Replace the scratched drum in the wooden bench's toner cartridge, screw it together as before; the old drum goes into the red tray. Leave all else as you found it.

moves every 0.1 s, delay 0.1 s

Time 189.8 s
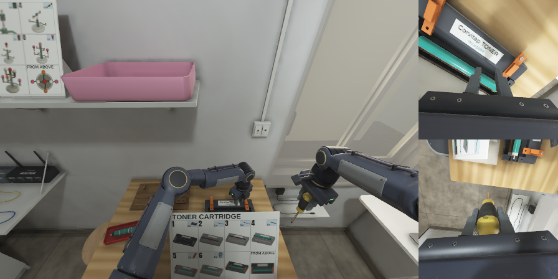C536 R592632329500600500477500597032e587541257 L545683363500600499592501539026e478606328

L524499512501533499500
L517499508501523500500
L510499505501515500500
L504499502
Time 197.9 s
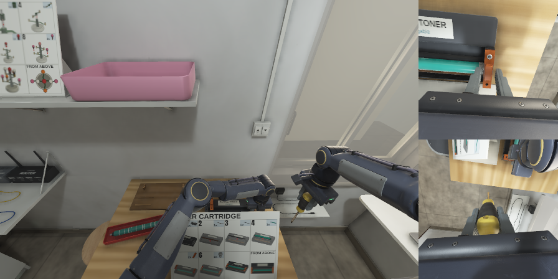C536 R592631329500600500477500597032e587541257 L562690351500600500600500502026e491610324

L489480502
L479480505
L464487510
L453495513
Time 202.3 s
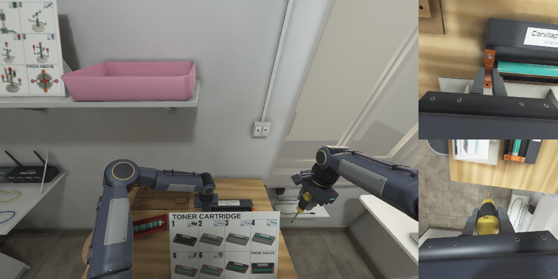C536 R593631329500600500477500597032e588541257 L500687350500600500600500502013e434593327

L499500499
L499502500
L499504500
L499504499
L499504499
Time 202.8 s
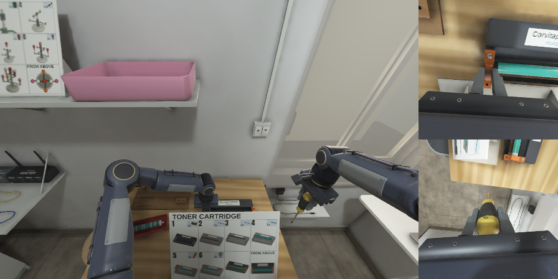C536 R593631329500600500477500597032e588541257 L500689350500600500600500502013e434594327

L499505499
L500505499
L500505499
L499503499
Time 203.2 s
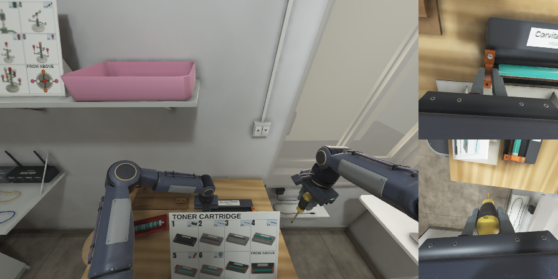C536 R593631329500600500477500597032e588541257 L500691350500600500600500502013e434595328

L499502499
L499499499
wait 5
L500499499500500500514
L499500499500500500513
hold
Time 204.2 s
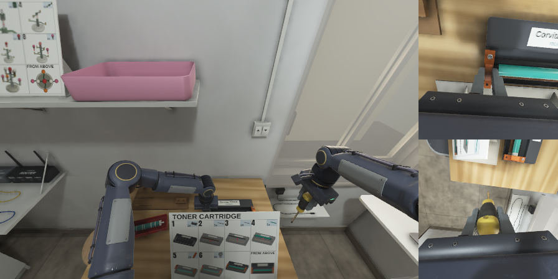C536 R593631329500600500477500597032e588541257 L500691350500600500600500502013e434595328

hold
hold
L500499499
R497500501500498500500 L500495499
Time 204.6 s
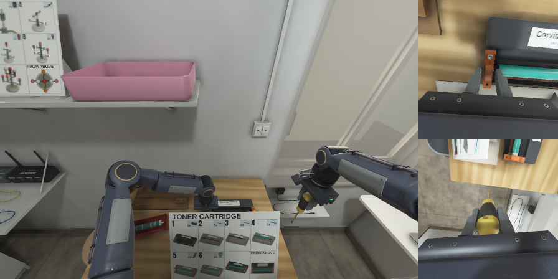C536 R593631329500600500477500597032e588541257 L499691350500600500600500502026e434595328

R491502507500493500500 L500489500
R483506515500485500500 L496482500
R474510523500476500500 L489477499
R467514530500470500500 L477478499
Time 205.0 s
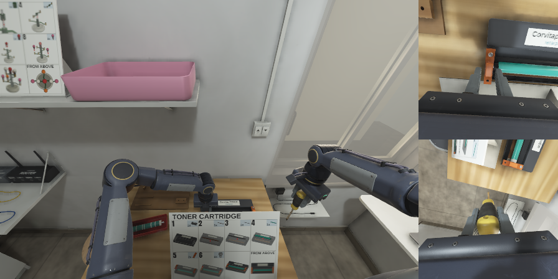C536 R584635337500600499451500587032e591543264 L496683350500600500600500502026e432591326

R463515535501466500500 L464485500
R461516536501465500500 L455490500e463491482
R462515535501465500500 L450492499e461492479
R466516532501469500500 L446492499e461490475
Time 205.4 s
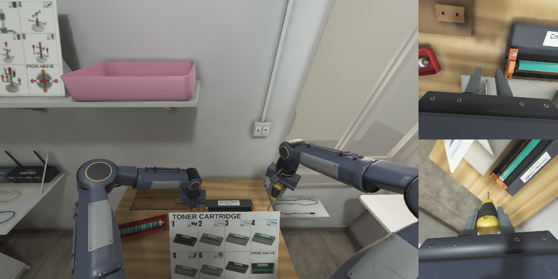C536 R570641351500600500417500556032e595552283 L480679350500600500600500502026e417585317

R474517524501477500500 L446492499e465490474
R483517514500485500500 L448492499500500500500e468491473
R493517506500492500500 L452492500e472493474
R499514501 L461493500
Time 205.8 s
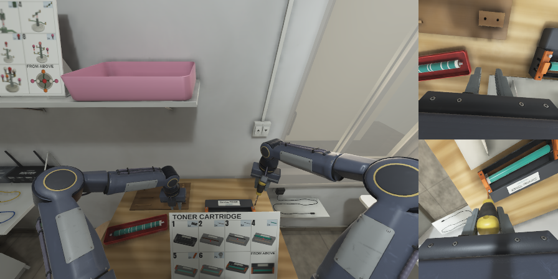C536 R562649358500600500406501534032e595558294 L458676349500600500600500502026e404581305

L471495500
L483497499
R500499499 L493498499
L499499499
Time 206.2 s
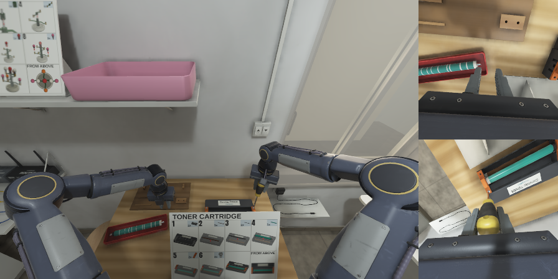C536 R562651358500600500406500534032e595559295 L449675350500600500600500502026e400580301

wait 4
R501499499 L501500499
hold
L501500499
hold
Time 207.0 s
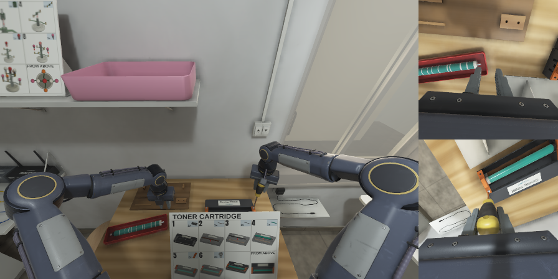C536 R562651358500600500406500534032e595559295 L450675350500600500600500502026e400580301

hold
R500501499500515500500
R499503500500529500500
R499503500501523500500
R500504500501512500500
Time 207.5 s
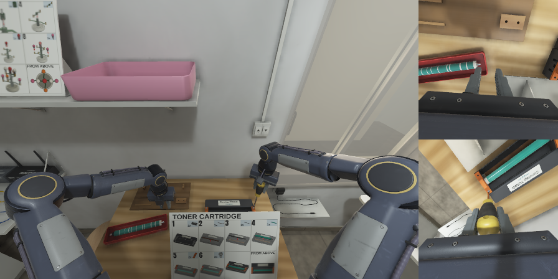C536 R562652359500600500418500557032e593558295 L450675350500600500600500502026e400580301

R500505499500510500500
R500506499500517500500
R500503499500532500500
R500502499500546500500
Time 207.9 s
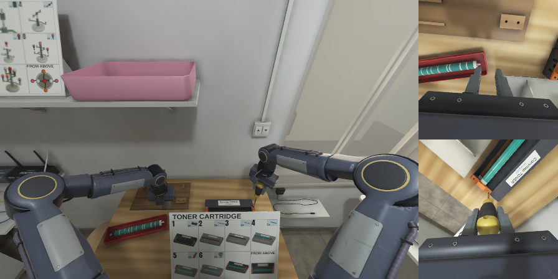C536 R562654359500600500433500574032e592558296 L450675350500600500600500502026e400580301

R500501499500554500500
R500501499500555500500
R500501499500554500500
R500501499500555500500
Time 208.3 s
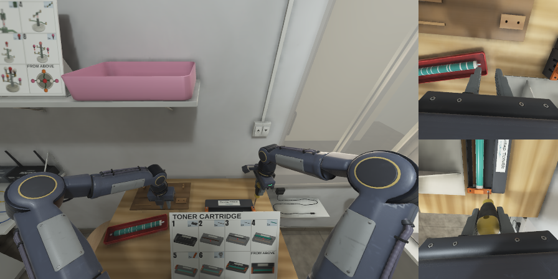C536 R562654359500600500504500600032e587555296 L450675350500600500600500502026e400580301

R500501498500556500500
R500501498500556500500
R500501499500554500500
R500501499500555500500
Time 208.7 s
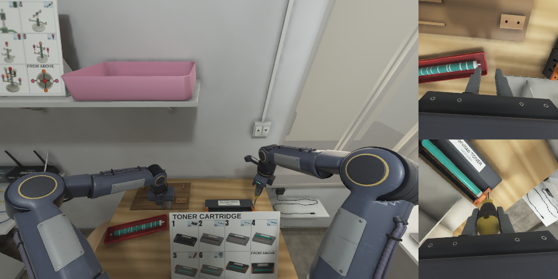C536 R562654359500600500576500565032e581553296 L450675350500600500600500502026e400580301

R500501499500556500500
R500501498500556500500e490497502
R500501498500556500500
R500501498500555500500
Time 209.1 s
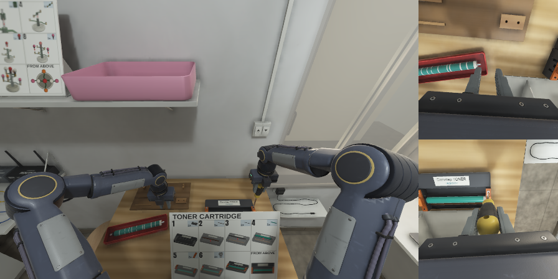C536 R562654359500600500599500489032e577551296 L450675350500600500600500502026e400580301

R500501499500555500500
R500501499500555500500
R500501499500555500500
R500501499500554500500
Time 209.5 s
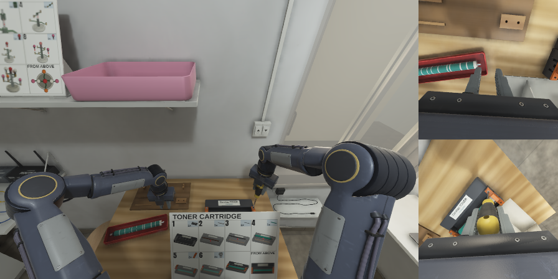C536 R562654359500600500559500420032e570549296 L450675350500600500600500502026e400580301

R500501498500555500500
R500501498500554500500
R500501498500554500500
R500500499500551500500
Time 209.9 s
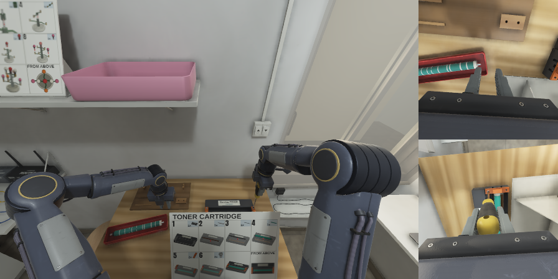C536 R562654359500600500481500402032e564548296 L450675350500600500600500502026e400580301

R500497499500529500500
R500493499500502500500
R500493499500474500500
R500497498500454500500
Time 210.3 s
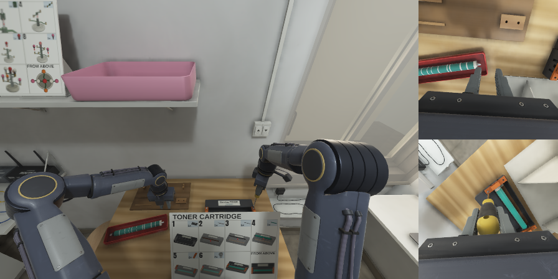C536 R562653359500600500455500410032e563548295 L450675350500600500600500502026e400580301

R500499498500445501500
R500499499500442501500
R501499499500443500500
R500499499500444500500
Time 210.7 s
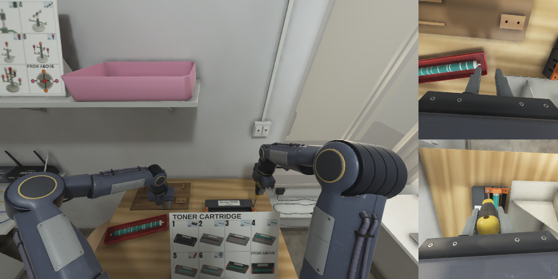C536 R562653359500600500535500406032e569548295 L450675350500600500600500502026e400580301

R500499499500443500500
R500499499500443500500
R500499499500443500500
R501499499500443500500
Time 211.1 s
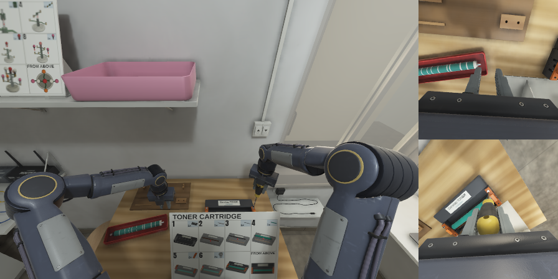C536 R562653359500600500594500465032e575550295 L450675350500600500600500502026e400580301

R501499499500443500500e517507501
R500499499500443500500
R500499499500442500500
R500499499500443500500
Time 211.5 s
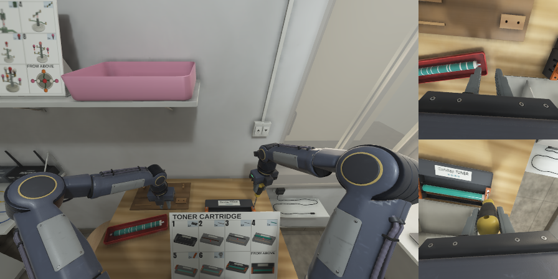C536 R562652359501600500588500548032e582552295 L450675350500600500600500502026e400580301

R500500499500443500500
R500500499500444500500
R500499498500443500500
R500499498500442500500
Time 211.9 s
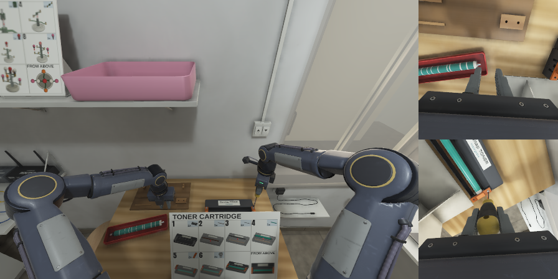C536 R562652359501600500522500597032e587554295 L450675350500600500600500502026e400580301

R500499499500442500500
R500499499500443500500
R500499499500442500500
R500500499500446501500
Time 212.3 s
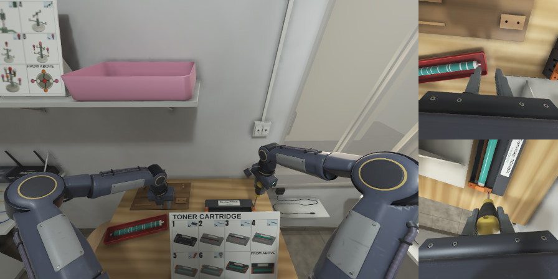C536 R562652359500600500441500580032e591557295 L450675350500600500600500502026e400580301

R501501499500462500500
R501502499500482500500
R500504499500500500500 L500499499
R499505499500514500500
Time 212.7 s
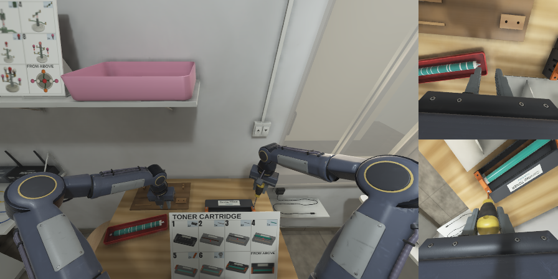C536 R562653359500600500411500546032e593559296 L450675350500600500600500502026e400580301

R499504499500533500500
R500501499500548500500
R500501499500557500500
R500501499500559500500
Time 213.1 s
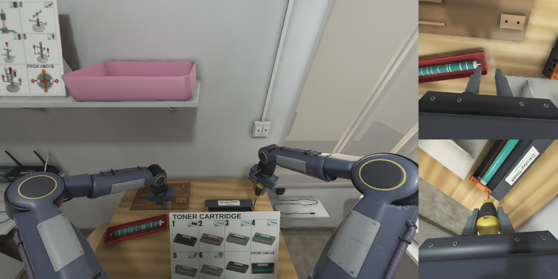C536 R562654359500600500448500585032e589557296 L450675350500600500600500502026e400580301

R500501499500558500500
R500501499500559500500
R500501499500558500500
R500501498500557500500
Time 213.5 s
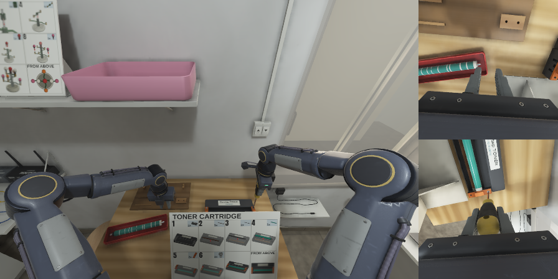C536 R562654359500600500531500595032e584554296 L450675350500600500600500502026e400580301

R500501498500557500500e491497501
R500501499500558500500
R500501499500559500500
R500501499500560500500
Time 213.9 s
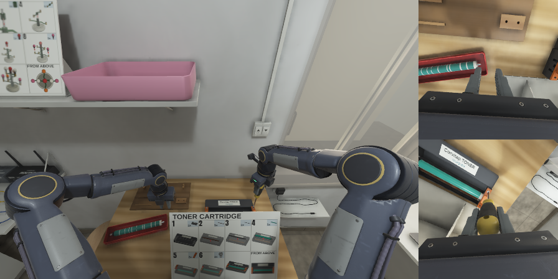C536 R562654359500600500592500540032e579552296 L450675350500600500600500502026e400580301

R500501499500558500500
R500501499500559500500
R500501498500558500500
R500501498500559500500
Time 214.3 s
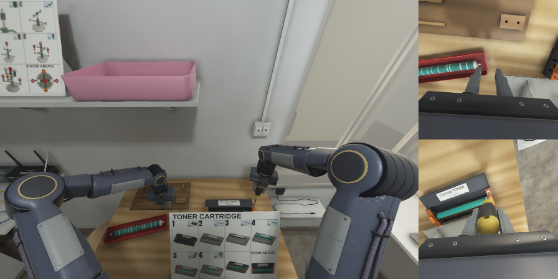C536 R562654359500600500590500457032e573550296 L450675350500600500600500502026e400580301

R500501498500559500500
R500501499500558500500
R500501499500559500500
R500501499500557500500
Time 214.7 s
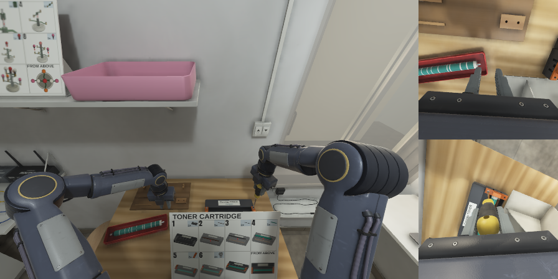C536 R562654359500600500527500404032e567549296 L450675350500600500600500502026e400580301

R500501498500559500500
R500501498500554500500
R500501499500534500500
R500501499500513500500
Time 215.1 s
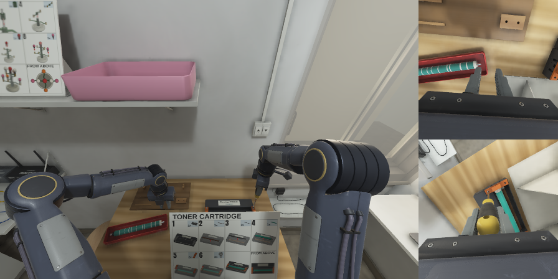C536 R562654359500600500450500413032e560548297 L450675350500600500600500502026e400580301

hold
hold
R500497498500502501500
R500493498500498501500
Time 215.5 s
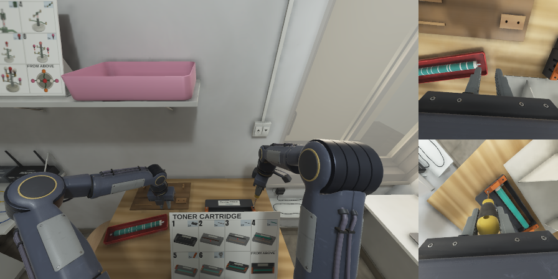C536 R562654359500600500446500416032e560548296 L450675350500600500600500502026e400580301

R500493499500477500500
R501496499500455500500
R501499499500444500500
R500499499500443500500
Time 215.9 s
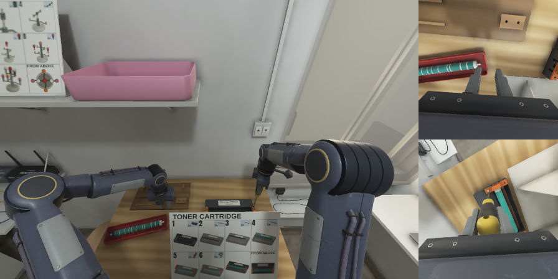C536 R562653359500600500486500401032e565548295 L450675350500600500600500502026e400580301

R500499499500441500500
R500499499500442501500
R500499499500443501500
R500499499500442500500
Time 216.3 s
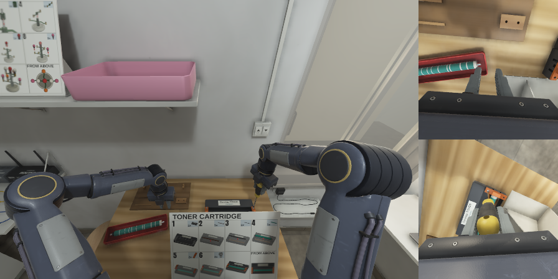C536 R562653359500600500566500425032e572549295 L450675350500600500600500502026e400580301

R501499499500441500500
R501499499500441500500
R500499499500442500500
R500500499500443500500
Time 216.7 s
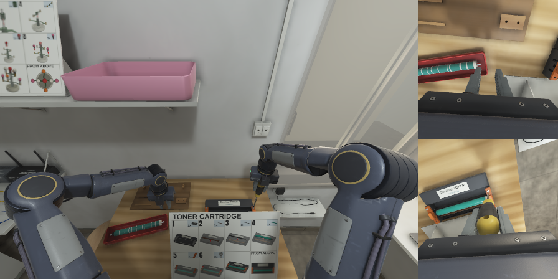C536 R562652359500600500600500503032e577550295 L450675350500600500600500502026e400580301

R500500499500441500500
R501499499500441500500
R500499498500443500500e516507501
R500499499500443500500
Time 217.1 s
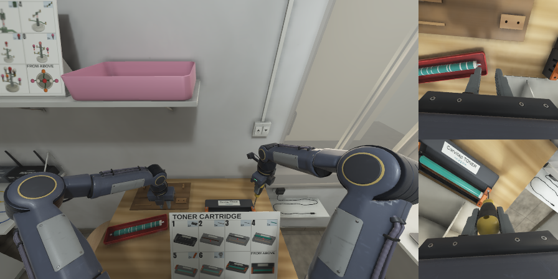C536 R562652359500600500562500578032e583553295 L450675350500600500600500502026e400580301

R501499499500442500500
R500499499500442501500
R500500499500443501500
R500500499501443500500
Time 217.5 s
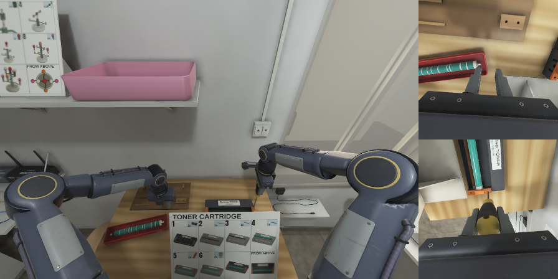C536 R562653359500600500480500598032e589556295 L450675350500600500600500502026e400580301

R500499499501442500500
R500499499500445500500
R500501499500461500500
R500502499500481500500
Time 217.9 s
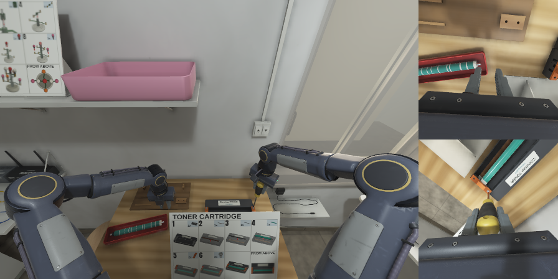C536 R562653359500600500415500553032e593558296 L450675350500600500600500502026e400580301

R500504499500500500500
R500505499500514500500
R500503498500533500500
R500501499500549500500
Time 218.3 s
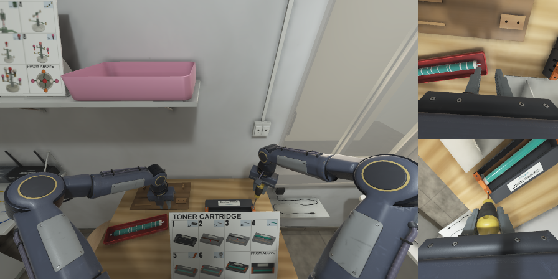C536 R562654359500600500419500559032e592558296 L450675350500600500600500502026e400580301

R500501499500556500500
R500501499500558500500
R500501499500558500500
R500501499500559500500
